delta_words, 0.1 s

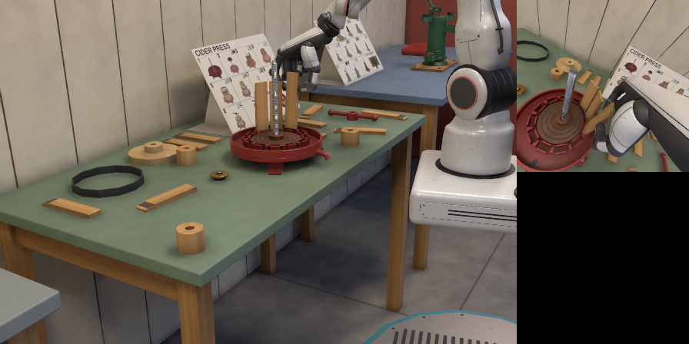R 85 376 1683, -12 98 -14, -83 -2 55, 17, tips 24 40 155, 24 92 156, 9 64 89, -14 60 80, -32 59 72. Base. Camera 1302, -1 34 94, 100 3 0

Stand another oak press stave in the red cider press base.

R down 5 close 15t500506498i501495498m500500500r500500500l501500501 B500500500
